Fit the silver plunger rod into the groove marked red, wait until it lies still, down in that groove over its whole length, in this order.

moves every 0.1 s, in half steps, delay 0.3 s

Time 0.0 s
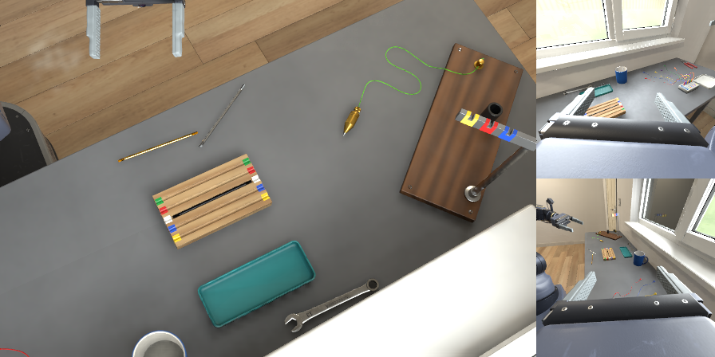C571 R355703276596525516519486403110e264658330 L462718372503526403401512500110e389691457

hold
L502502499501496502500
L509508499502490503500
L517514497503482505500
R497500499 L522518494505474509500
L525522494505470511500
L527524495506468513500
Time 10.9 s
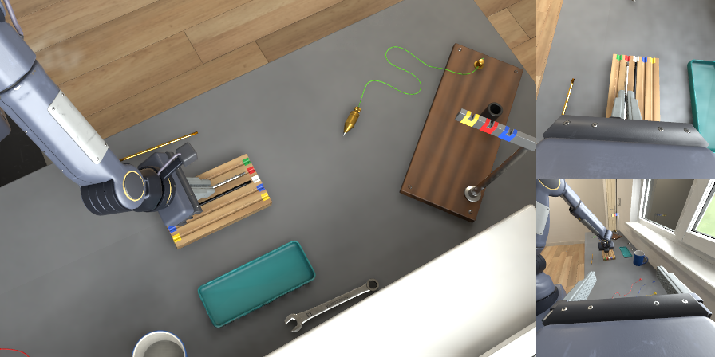C571 R355703276596525516519486403110e264658330 L489773340555579528546500411004e418668357

L498498501
hold
hold
hold
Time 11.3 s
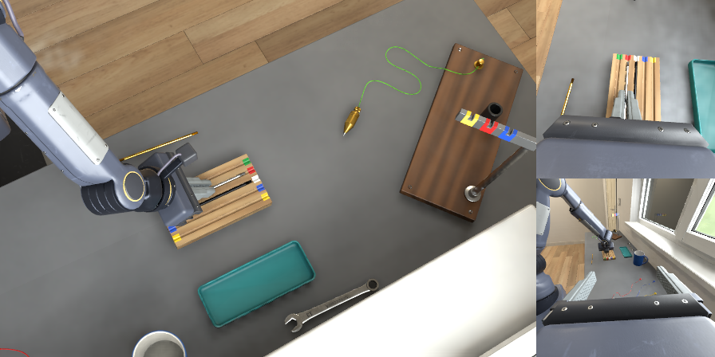C571 R355703276596525516519486403110e264658330 L489774340555579528546500411004e418668357

hold
hold
L501498502500500500510
L501498502500500500504
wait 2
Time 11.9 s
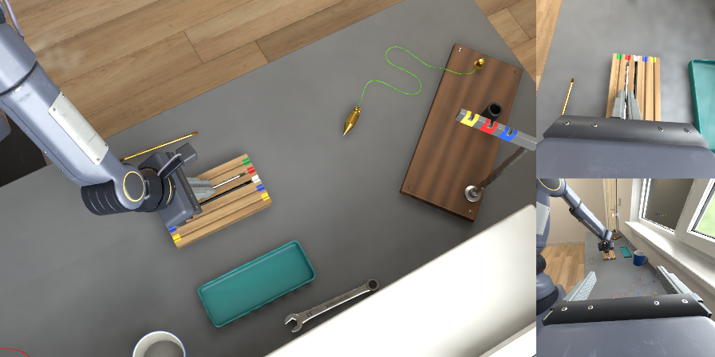C571 R355703276596525516519486403110e264658330 L489774340555579528546500411004e418668357

hold
L498500501
hold
hold
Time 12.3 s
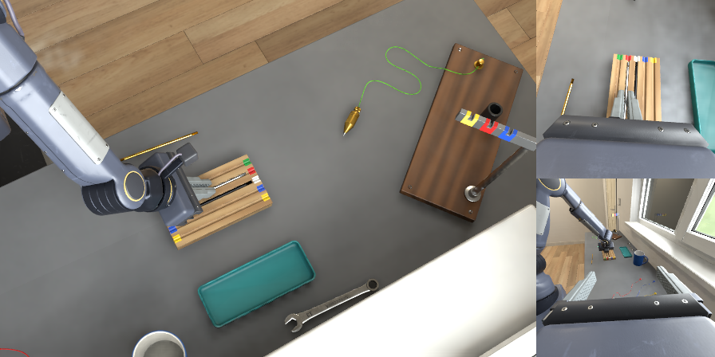C571 R355703276596525516519486403110e264658330 L489774340555579528546500411005e418668357

hold
L498488501
L497474502500500500540
L491454501499500498540
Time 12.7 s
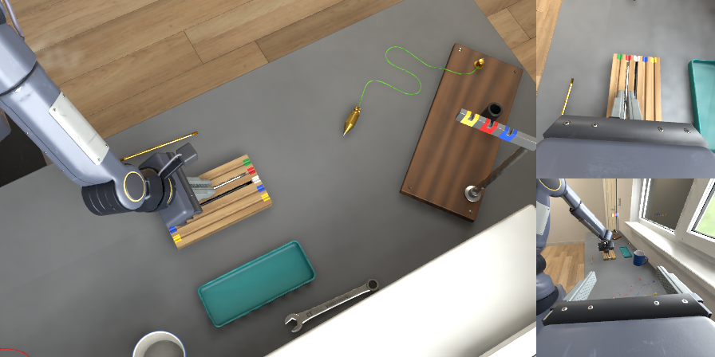C571 R355703276596525516519486403110e264658330 L489774340555579528546500411006e418668357

L484442500500500500540
L471432499500500500540
L458430497500498500540
L451436497500500500540
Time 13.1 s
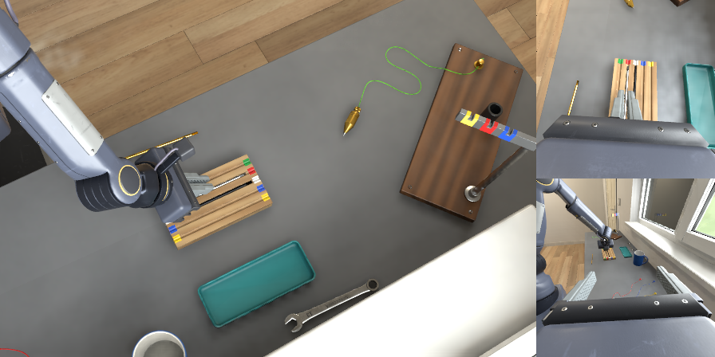C571 R355703276596525516520486403110e264658330 L488767340555579528546500411011e416666361

L451448497500500500540
L460464499502500499540
L471478499502498499534
L483488499
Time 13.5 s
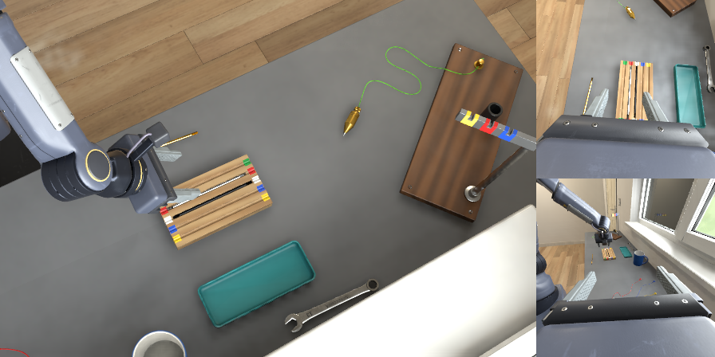C571 R355703276596525516520486403110e264658330 L479753339555579528545500411069e411660373

hold
hold
hold
hold
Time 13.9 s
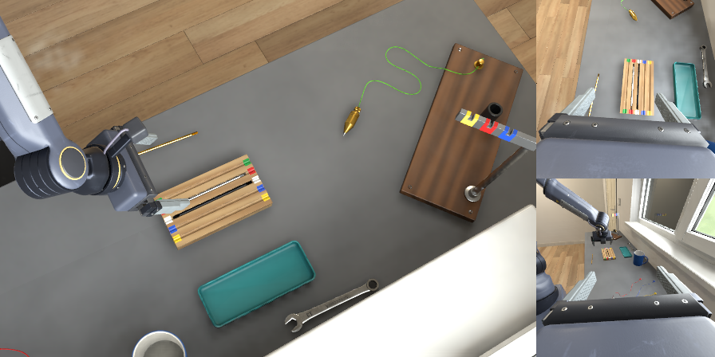C571 R355703276596525516520486403110e264658330 L473749339555578529546500411110e408658378

hold
hold
hold
hold
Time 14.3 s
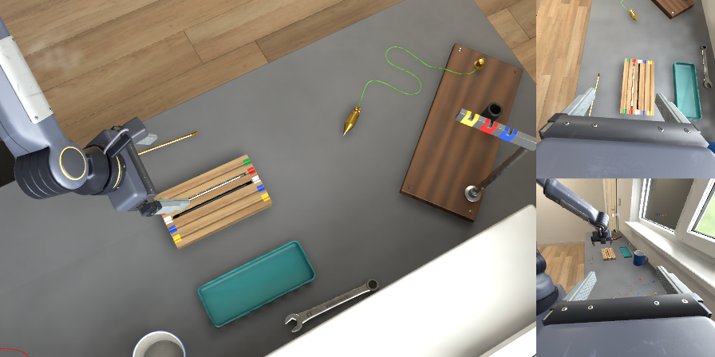C571 R355703276596525516519486403110e264658330 L473749339555578529546500411110e408658378

hold
hold
hold
hold
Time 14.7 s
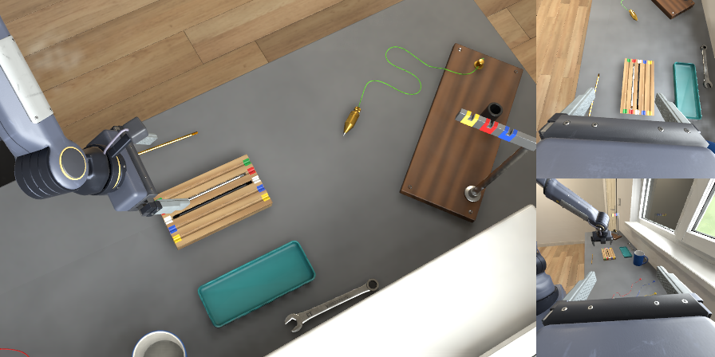C571 R355703276596525516519486403110e264658330 L473749339555578529546500411110e408658378

hold
hold
hold
hold
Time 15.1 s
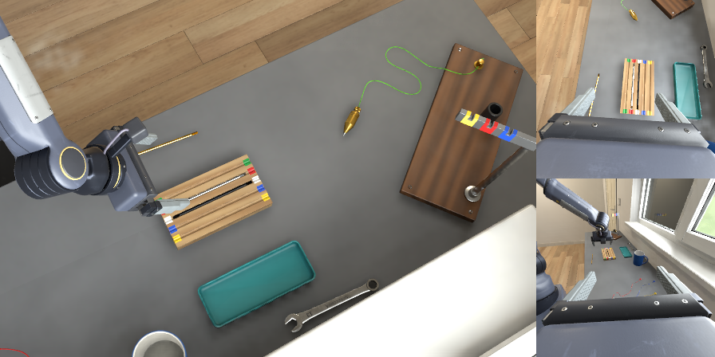C571 R355703276596525516519486403110e264658330 L473749339555578529546500411110e408658378

hold
hold
hold
hold
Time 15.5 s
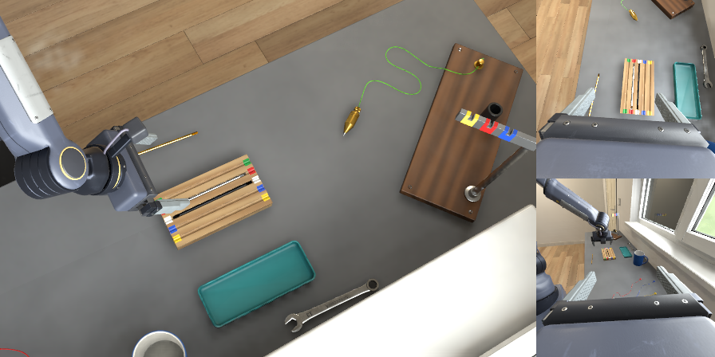C571 R355703276596525516519486403110e264658330 L473749339555578529546500411110e408658378

hold
hold
hold
hold
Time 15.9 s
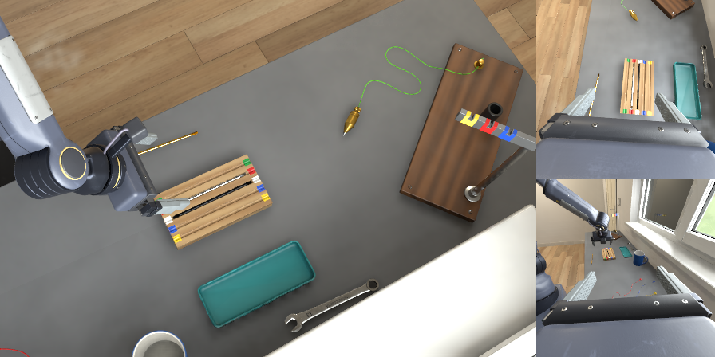C571 R355703276596525516519486403110e264658330 L473749339555578529546500411110e408658378

hold
hold
hold
hold
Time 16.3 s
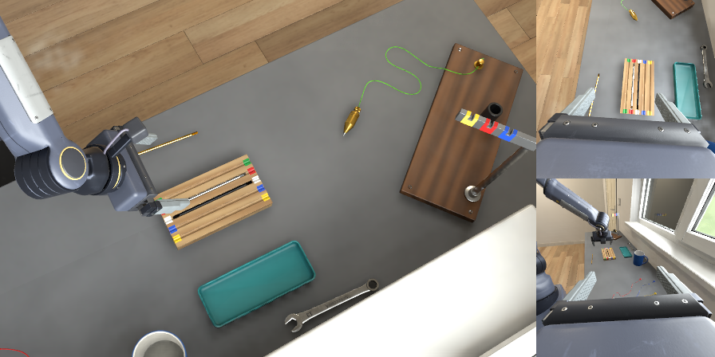C571 R355703276596525516519486403110e264658330 L473749339555578529546500411110e408658378

done
